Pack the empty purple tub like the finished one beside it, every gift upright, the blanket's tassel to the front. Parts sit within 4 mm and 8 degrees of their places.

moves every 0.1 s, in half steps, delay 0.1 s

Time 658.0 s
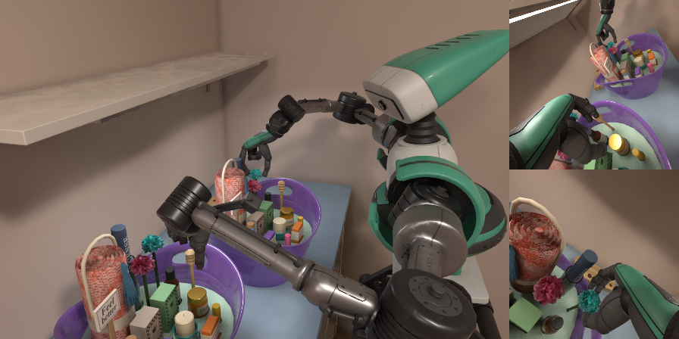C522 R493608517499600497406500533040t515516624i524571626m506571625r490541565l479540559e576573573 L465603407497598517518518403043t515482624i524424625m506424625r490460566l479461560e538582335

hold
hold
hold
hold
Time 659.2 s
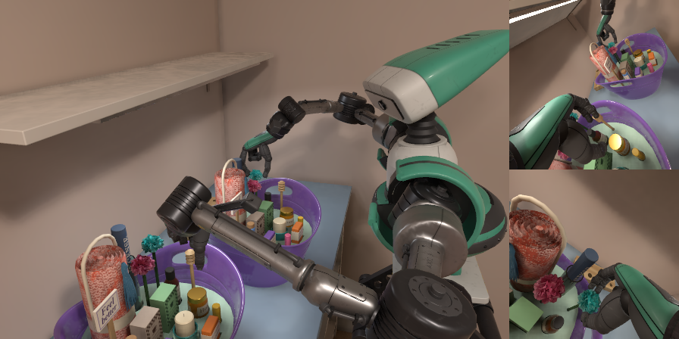C522 R494609517499600497406500533040t515516624i524571626m506571625r490541565l479540559e576573573 L465603407497598517518518403043t515482624i524424625m506424625r490460566l479461560e538582335

hold
Rt500501500
Rt500499500i500501500m500501500
hold
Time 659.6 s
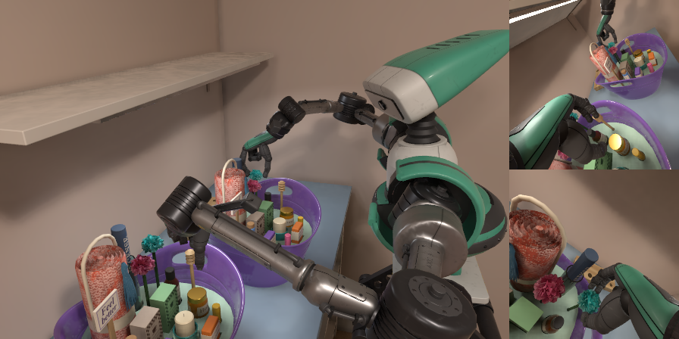C522 R494609517499600497406500533040t515516624i524571626m506571625r490541565l479540559e576573573 L465603407497598517518518403043t515482624i524424625m506424625r490460566l479461560e538582335

Rt500498500i500502500m500502500
Rt500497500i500503500m500503500
Rt500496500i500504500m500504500
Rt500492500i500511500m500510500
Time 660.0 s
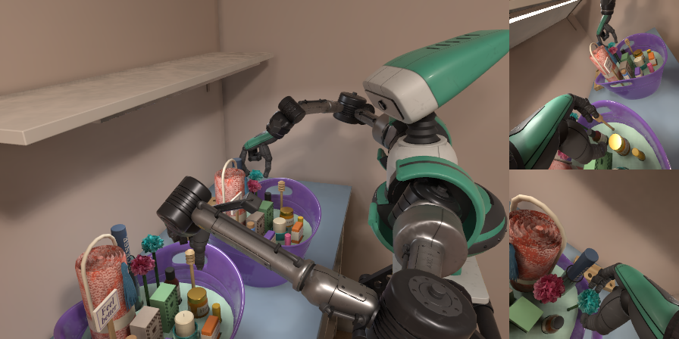C522 R494609517499600497406500533045t515514624i524574626m506574625r490541565l479540559e576573573 L465603407497598517518518403043t515482624i524424625m506424625r490460566l479461560e538582335

Rt500495500r500500501
Rt500499500i499507500
Rr500499501
hold
